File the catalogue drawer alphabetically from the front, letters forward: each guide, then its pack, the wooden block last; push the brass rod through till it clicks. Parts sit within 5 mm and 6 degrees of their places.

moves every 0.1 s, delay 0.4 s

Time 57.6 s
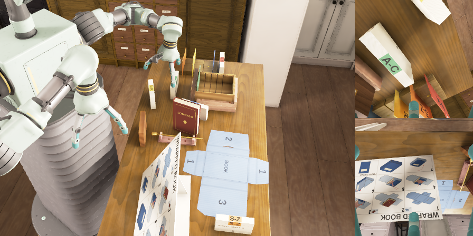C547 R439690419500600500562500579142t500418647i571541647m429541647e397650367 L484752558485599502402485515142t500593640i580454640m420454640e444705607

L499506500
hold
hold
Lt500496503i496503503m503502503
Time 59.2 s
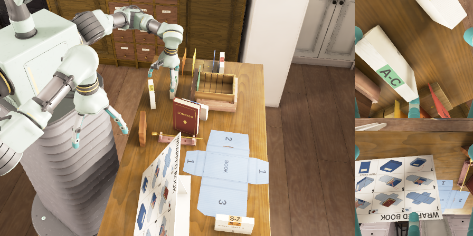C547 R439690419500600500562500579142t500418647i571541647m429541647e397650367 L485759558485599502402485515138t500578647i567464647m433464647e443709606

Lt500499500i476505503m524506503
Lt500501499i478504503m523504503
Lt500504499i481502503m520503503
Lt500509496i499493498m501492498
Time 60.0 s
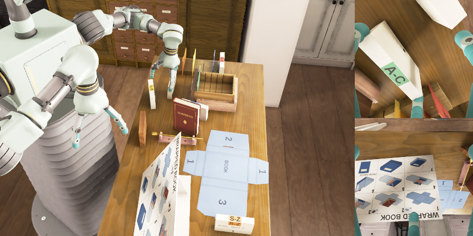C547 R439690419500600500562500579142t500418647i571541647m429541647e397650367 L485759558485599502402485515128t500570649i567469647m434469647e443709606

Lm505499501
Li494501501m506501501
L498495500i494503502m506503502
L498487500i493504502m506503502
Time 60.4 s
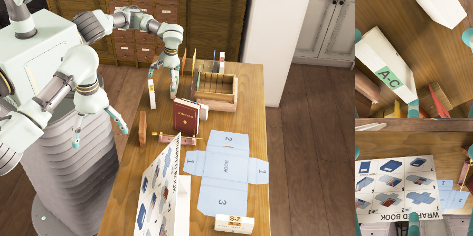C547 R439690419500600500562500579142t500418647i571541647m429541647e397650367 L485759558485599502402485515139t500574646i567459645m433459645e443709606

L498476500m507504503e506491501
L499461500i492504503e510483503
R498499500 L499448500m508503503e514475504
L499437500i491503503m509503503e517466506
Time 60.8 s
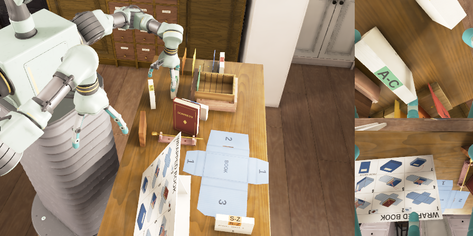C547 R439690419500600500562500579142t500418647i571541647m429541647e397650367 L485758558485599502402485515138t500575646i567460645m433460645e443708606

L500432500e520457505
L505431499500502501500i490503502m510503502e523452503
L511440496500508501500m510503502e527453498
L518460494500518501500m511503502e527460494
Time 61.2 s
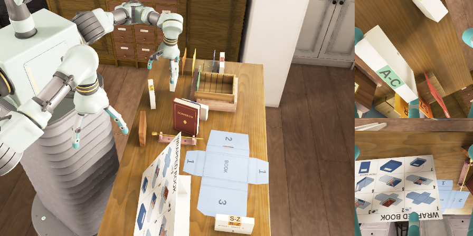C547 R439690420500600500562500579142t500418647i571541647m429541647e397650367 L485741559486599502402486515136t500574646i567462646m433462646e447700608

L523480493500528500500i489502502e526468491
L524492493500533500500i489502503m511502502
L522497493500534499500i488502503
L520498494500534499500m512501502
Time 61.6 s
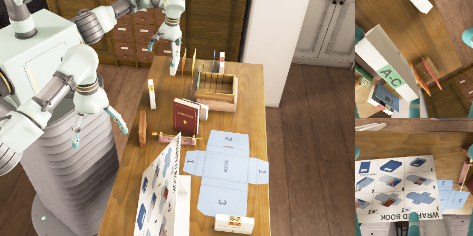C547 R439690420500600500562500579142t500418647i571541647m429541647e397650367 L488721558485599503404485524135t500574646i567463646m434463646e455684608

L518498495500535499500i487501503
L517498495500535500500m513501503
L516498495500535500500i486501503
L516499495500534499500
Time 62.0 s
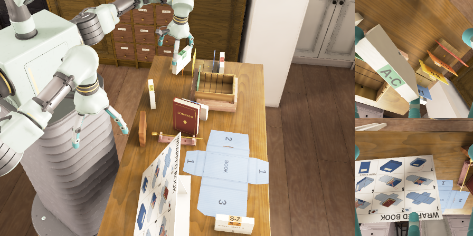C547 R439690420500600500562500579142t500418647i571541647m429541647e397650367 L497719555488599509422485560135t500574646i567463646m434463646e462677604

L516498496500534499500i486502503m514502503
L515498496500534499500i485502503
L514498496500535499500m515502503
L514498495500535499500i485503503
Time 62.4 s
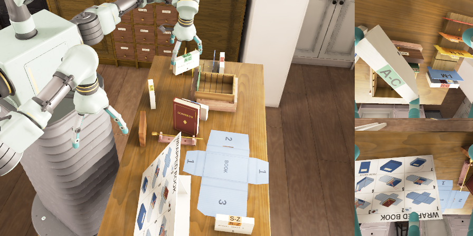C547 R439690420500600500562500579142t500418647i571541647m429541647e396650367 L504719554492599513455485588135t500574646i566462646m433463646e467674601

L514498496501535499500i484503503m516502503
L515498496501534500500
L514498496500534500500m517502503
L514498496500534500500i483503503
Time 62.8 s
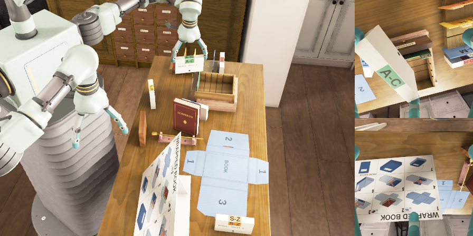C547 R439690420500600500562500579142t500418647i571541647m429541647e396650367 L510719552499599515496485599135t500574646i566462646m433462646e469673600

L514498496500535499500
L515498496500535499500m518503503
L515498496500535499500i482503503
L515498496500534499500m519503503
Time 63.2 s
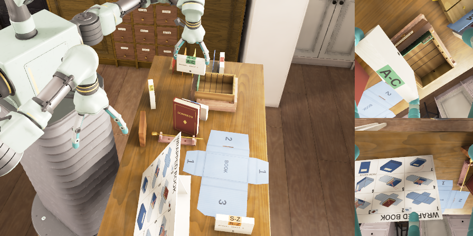C547 R439690419500600500562500579142t500418647i571541647m429541647e396650367 L516719551505599514537485592135t500574646i566462646m434462646e471673598

L516498496500534499500i481504503
L516498496500534499500m519504503
L517498496500535500500m520504503
L518498495500535499500i481504503
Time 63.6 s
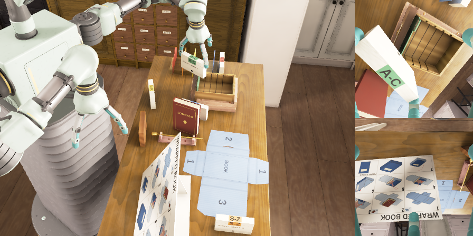C547 R439690420500600500562500579142t500418647i571541647m429541647e396650367 L522719549511599511572484567135t500574646i566462646m434462646e472672598

L520498495500535499500i480503502
L522499494500534499500m520504503
L523504494500531499500i479503503m521504503
L522517494500525499500
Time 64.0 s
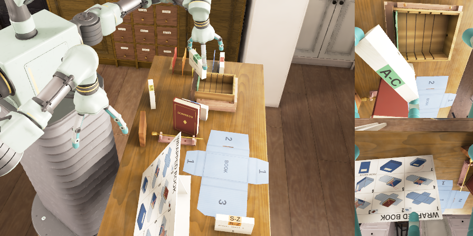C547 R439690420500600500562500579142t500418647i571541647m429541647e396650367 L529719548515599505594484531135t500574646i566463646m434462646e473672597

L518527495500517500500
L510531497m522504503
L503524499i478503503
L498513500
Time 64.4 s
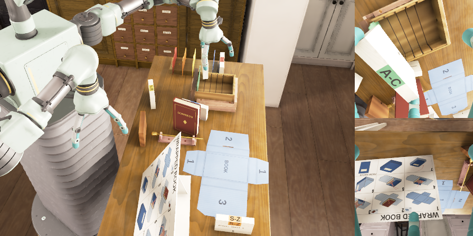C547 R439690420500600500562500579142t500418647i571541647m429541647e396650367 L538722545517599498598483493135t500574646i566463646m434463646e476673594

L497504500i477503504
Lm523504503
hold
L499498500i476504504
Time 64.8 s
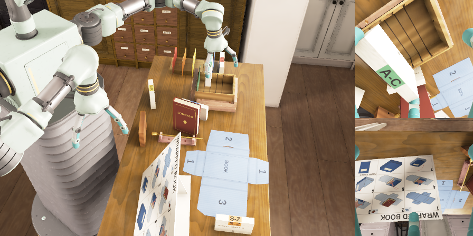C547 R439690420500600500562500579142t500418647i571541647m429541647e396650367 L541732545516599497598484486135t500574646i566463646m434463646e477674593

Lm523504504
Li475504504
Lm524504503
L499497500
Li475504503
Lm525504503
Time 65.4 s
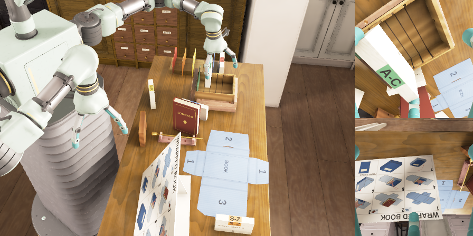C547 R439690420500600500562500579142t500418647i571541647m429541647e396650367 L540732545516599497598484486134t500574646i566463646m434463646e477674593

Li474504503
Lm526505503
hold
L495500500i473504503
L492502500
L489504500501500501500m527505503
L488504500501500502500
L488505500
L488505500500500502500i472504502
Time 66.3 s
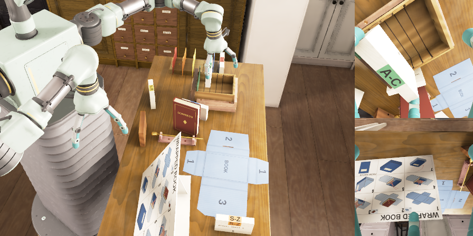C547 R439690420500600500562500579142t500418647i571541647m429541647e396650367 L540732545516599497598484486134t500574646i566463646m434463646e477674593

L491506500500501502500m528505503
L493508500
L496510500i471503503
L497512500m529505503
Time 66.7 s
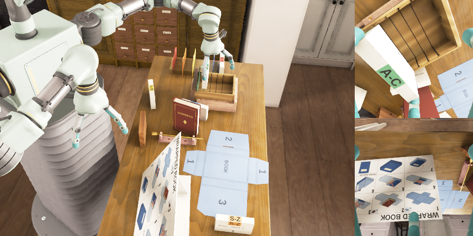C547 R439690420500600500562500579142t500418647i571541647m429541647e396650367 L536734545514599498598486486134t500574646i566463646m434463646e476674594

L498514500
L498516500
L497518500
L496518500i470504503m530505503
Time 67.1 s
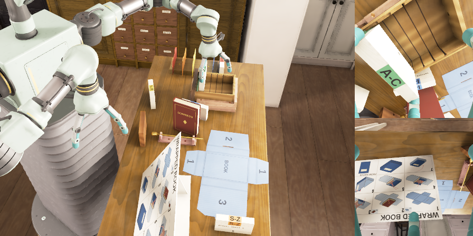C547 R439690420500600500562500579142t500418647i571541647m429541647e396650367 L535738545513599498598487485134t500574646i565463646m434463646e476674595

L496516500
L497512500
L497507500m531505503
Li469504503
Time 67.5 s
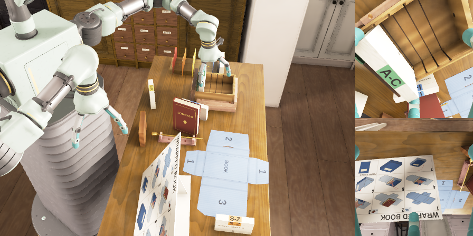C547 R439690420500600500562500579142t500418647i571541647m429541647e396650367 L534745545513599498598487485134t500574646i566463646m434463646e476675594

L498499500
hold
Lm532505503
Lt500503500i471503504m530504504
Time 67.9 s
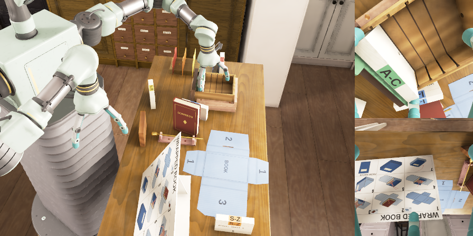C547 R439690420500600500562500579142t500418647i571541647m429541647e396650367 L534749545513599498598487485134t500574646i566463646m434463646e476675594

Lt500509499i479498506m521499506
Lt500515495i488493503m512494503
Lt500512495i491492502m509493502
Lt500509495i493493500m507493500
Li495494500m504495500
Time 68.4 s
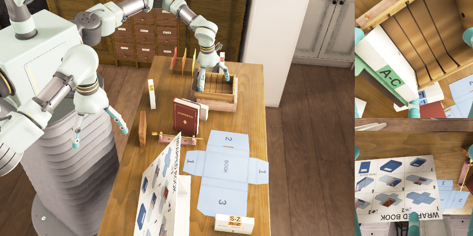C547 R439690419500600500562500579142t500418647i571541647m429541647e396650367 L534749545513599498598487485138t500578646i566461647m434462647e476675594

Lt500502499i496494499m503495499
Li498495499m501495498
Li501496498m498497498
Li503497498m496498498
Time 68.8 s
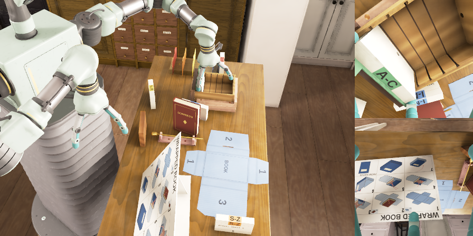C547 R439690420500600500562500579142t500418647i571541647m429541647e397650367 L534749545513599498598487485142t500592640i568453646m433454646e476675594

Li505497497m494499497
Li507497496m493499497
Li507498496m493501497
Li506499497m494502498
Li506504499m496502499
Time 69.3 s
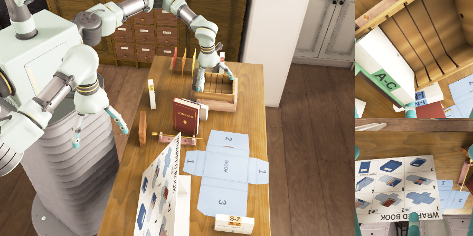C547 R439690420500600500562500579142t500418647i571541647m429541647e396650367 L534749545513599498598487485142t500592640i569451644m430451644e476675594

hold
Li502504500
hold
hold
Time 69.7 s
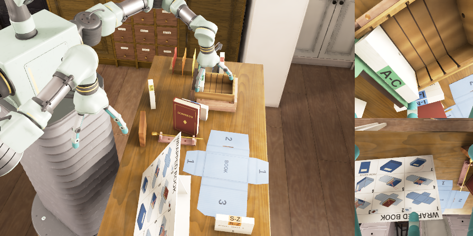C547 R439690420500600500562500579142t500418647i571541647m429541647e396650367 L533749545513599498598487485142t500592640i577449640m422453640e476675594

hold
L499490500
L498480501t500496503i498501502m503502503
L493468508500501500500t500488506i491505506m510506506
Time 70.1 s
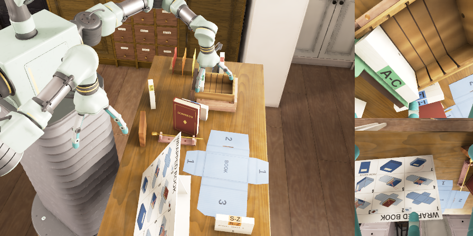C547 R439690420500600500562500579142t500418647i571541647m429541647e396650367 L533749545513599498598487485142t500592640i580454640m420453640e476675594

L487462518501504500500m510507506
L477470536501513501500t500491503i490506504m510506504
L468484550501521503500t500495501i491505502m508505502e459489529
L463494559501528504500i490506501m512507501e452488530
L462498559502532504500t500497500i489506500m510506500e454487525
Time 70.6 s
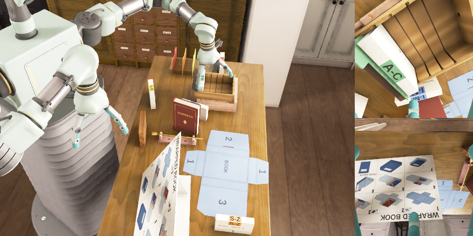C547 R439690419500600500562500579142t500418647i571541647m429541647e396650367 L533742547513599498598487485142t500585645i575456643m426457644e473673597

L463498558502535504500t500494500i490506500m510505500e456486521
L464499556503536504500t500490500i490506500m509505500
L464498556503535503500t500490500i489506500m510506500
L463499557504535503500t500491500i489506500m510506500
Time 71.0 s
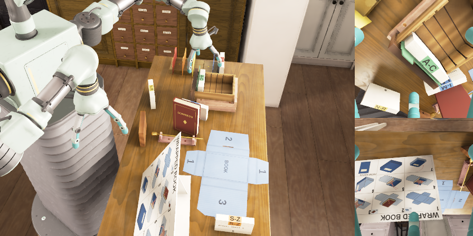C547 R438690420500600500562500579142t500418647i571541647m429541647e396650367 L522737564509600496591491459131t500578646i563464647m439465647e456668607

L461499559504532502500t500492500i490506500m510506500e460484509
L462501558503528502500t500491500i490506500m510506500
L470510546502519501500t500491500i490506500m510506500
L480518530501511501500t500490500i490506500m510506500
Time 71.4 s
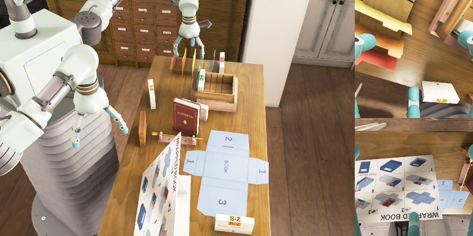C547 R439690419500600500562500579142t500418647i571541647m429541647e396650367 L509737585503600497566496425105t500566647i550471647m450471647e441662613

L490516514501505500500t500490500i490506500m511506500
L496508505t500491500i490506500m511506500
Lt500488500i490506500m511506500
L498498499500500500500t500488500i491505500m505503500
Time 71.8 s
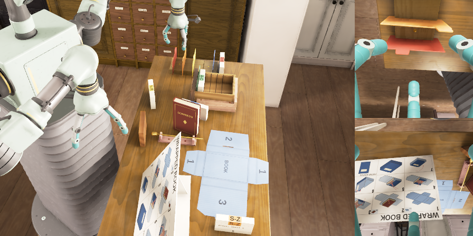C547 R438690420500600500562500579142t500418647i571541647m429541647e396650367 L497739604500600500539500408079t500555647i538478647m462478647e430659615

L498498500t500488500i495503500m505503500
Lt500488500i496502500m504502500
Lt500491500i499500500m501501500
Lt500496498i493504497m508505497
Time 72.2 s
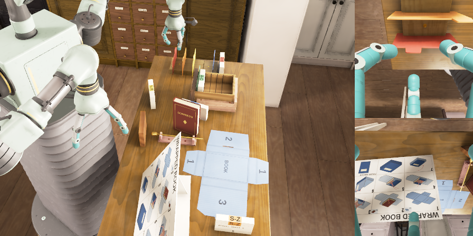C547 R439690419500600500562500579142t500418647i571541647m429541647e396650367 L496743606500600500537500407051t500541647i526485647m475485647e429659615

Lt500497500i499501500m501501500
Lt500496499i496503498m505503498
Lt500491497i491505496m509505495
Lt500501500i501500500m499500500
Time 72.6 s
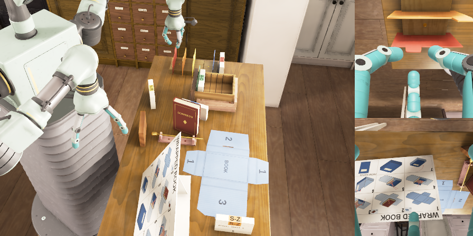C547 R439690420500600500562500579142t500418647i571541647m429541647e396650367 L495743606500600500537500407036t500528647i521487647m478487647e429659615

Lt500501501i505497502m495497502
Lt500502502
hold
hold
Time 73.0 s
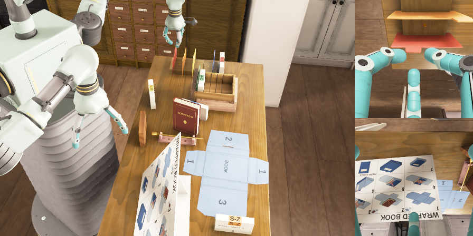C547 R439690420500600500562500579142t500418647i571541647m429541647e396650367 L495743606500600500537500407020t500521644i514492643m486492643e429659615

hold
hold
hold
hold
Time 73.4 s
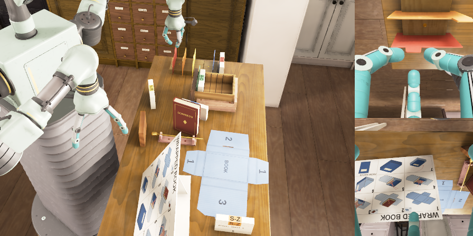C547 R439690420500600500562500579142t500418647i571541647m429541647e396650367 L495743606500600500537500407031t500524646i521488646m480488646e429659615

L499507499
L500514499500501500500
L500520500
L500519500e505513501
L499516500e503512501
L498511500e504507500
L498506500e505503499
Le502503500
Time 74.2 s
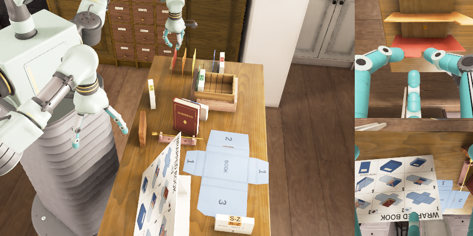C547 R439690420500600500562500579142t500418647i571541647m429541647e396650367 L496748606500600500536500407031t500524646i521488646m480488646e431662615

hold
Lt500496500i497501500m503502500
Li497502500m504502500
Lt500496500i497502500
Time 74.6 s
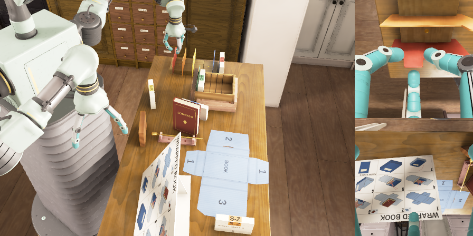C547 R439690420500600500562500579142t500418647i571541647m429541647e396651367 L496752606500600500536500407031t500524646i521488646m480488646e432664615

Lt500496500i497502500m504502500
Lt500496500i496502500m504502500
Lt500496500m504502500
Lt500496500i496502500m504502500
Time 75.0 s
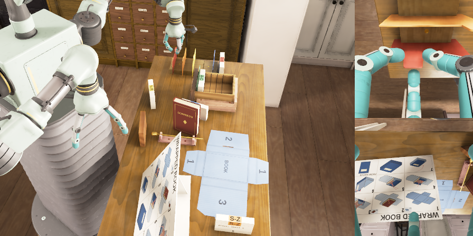C547 R439690420500600500562500579142t500418647i571541647m429541647e396650367 L496752606500600500536500407025t500520646i518489646m482490646e432665616

Lt500496500i496502500m504502500
Lt500496500i496502500m504503500
Lt500496500i496502500m504503500
Lt500496500i496502500m504503500
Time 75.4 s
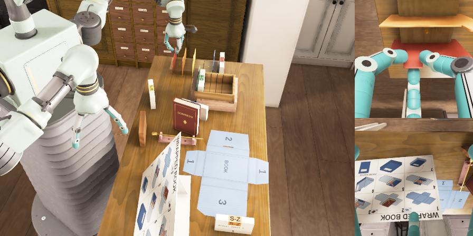C547 R439690420500600500562500579142t500418647i571541647m429541647e396650367 L496752606500600500536500407016t500515646i515491646m486492646e432665616

Lt500495500i496502500m501500500
Lt500495500i498501500
Lm502501499
Lt500496497i494504497m508505496
